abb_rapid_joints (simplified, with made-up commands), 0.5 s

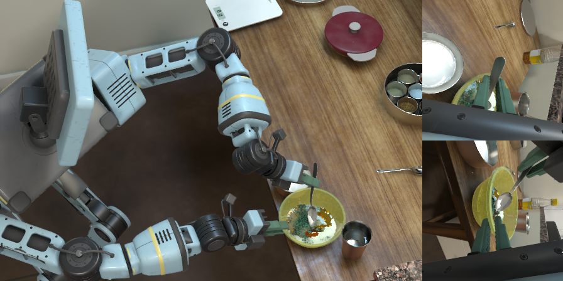R joints 122 -13 -89 47 -98 24 -87, 693 259 68, 47 77 -44, 24 37 90, 10. L joints -24 136 57 94 59 -78 -29, 691 390 118, 55 51 -65, 78 -6 62, 13. Torso joints 219. Camera 1145 -489 1651, -39 44 -81, 77 63 -4
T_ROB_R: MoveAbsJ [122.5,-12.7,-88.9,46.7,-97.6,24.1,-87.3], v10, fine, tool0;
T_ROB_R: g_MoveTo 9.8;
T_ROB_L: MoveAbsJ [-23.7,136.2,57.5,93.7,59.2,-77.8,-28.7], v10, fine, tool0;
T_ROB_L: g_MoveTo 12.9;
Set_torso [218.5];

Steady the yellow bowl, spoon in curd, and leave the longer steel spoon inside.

T_ROB_R: MoveAbsJ [122.4,-12.9,-88.8,46.4,-97.4,24.2,-87.6], v10, fine, tool0;
T_ROB_R: g_MoveTo 8.2;
T_ROB_L: MoveAbsJ [-28.0,141.5,62.9,74.3,80.8,-80.8,-37.6], v200, fine, tool0;
T_ROB_L: g_MoveTo 5.3;
